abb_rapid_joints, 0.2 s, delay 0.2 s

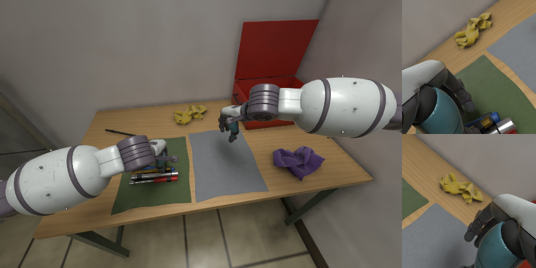R joints 106 66 -92 128 47 -65 65, 637 -225 957, 1 0 -100, 99 12 1, 44, tips 21 26 153, 30 91 154, 6 90 154. L joints 83 45 -78 127 30 -82 73, 606 63 867, 0 0 -100, -99 13 0, 29, tips 21 -33 153, 30 -82 155, 6 -82 155. Torso joints 459. Base. Head -12 45. Camera 206 -17 1420, 69 -15 -71, -21 -98 0
T_ROB_R: MoveAbsJ [106.2,66.2,-91.5,128.5,47.1,-65.4,65.0], vmax, fine, tool0;
T_ROB_R: g_MoveTo 44.1;
T_ROB_R: Set_thumb [21.1,26.0,153.3];
T_ROB_R: Set_index [30.0,90.5,154.5];
T_ROB_R: Set_middle [5.6,90.4,154.3];
T_ROB_L: MoveAbsJ [82.9,45.1,-78.4,127.2,29.6,-82.3,72.8], vmax, fine, tool0;
T_ROB_L: g_MoveTo 28.6;
T_ROB_L: Set_thumb [21.4,-33.0,153.2];
T_ROB_L: Set_index [30.0,-81.8,155.0];
T_ROB_L: Set_middle [5.7,-82.1,154.5];
Set_torso [459.0];
Set_base [0.0,0.0,0.0];
Set_head [-12.1,45.0];

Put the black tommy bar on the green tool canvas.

T_ROB_R: MoveAbsJ [106.1,66.1,-91.6,128.4,47.0,-65.4,65.0], vmax, fine, tool0;
T_ROB_R: g_MoveTo 44.2;
T_ROB_R: Set_thumb [21.2,25.7,153.3];
T_ROB_R: Set_index [29.8,89.9,154.4];
T_ROB_R: Set_middle [5.6,90.3,154.2];
T_ROB_L: MoveAbsJ [86.7,49.5,-75.8,123.3,37.7,-75.0,62.8], vmax, fine, tool0;
T_ROB_L: g_MoveTo 35.1;
T_ROB_L: Set_thumb [21.3,-31.1,153.3];
T_ROB_L: Set_index [30.1,-84.9,155.0];
T_ROB_L: Set_middle [5.7,-84.6,154.5];
